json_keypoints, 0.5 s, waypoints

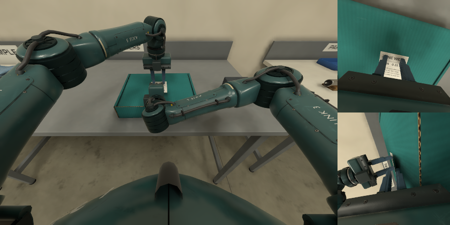R 517 44 85, 97 5 -24, -24 -1 -97, 13. L 603 47 77, 7 0 -100, 3 -100 0, 34. Base. Head 0 45. Camera 110 0 363, 71 0 -71, 0 -100 0
{"right": {"points": [401.0, 38.0, 113.6, 521.2, 44.5, 100.6, 513.3, 44.2, 68.6]}, "left": {"points": [595.0, 47.2, 196.8, 604.0, 20.0, 77.1, 602.3, 74.3, 77.0]}, "base": [0.0, 0.0, 0.000], "head": [-0.001, 0.787]}

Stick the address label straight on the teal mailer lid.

{"right": {"points": [397.3, 38.2, 115.3, 517.5, 44.6, 102.2, 509.5, 44.4, 70.2]}, "left": {"points": [595.5, 47.3, 190.9, 604.1, 20.0, 71.2, 602.3, 74.3, 71.0]}}
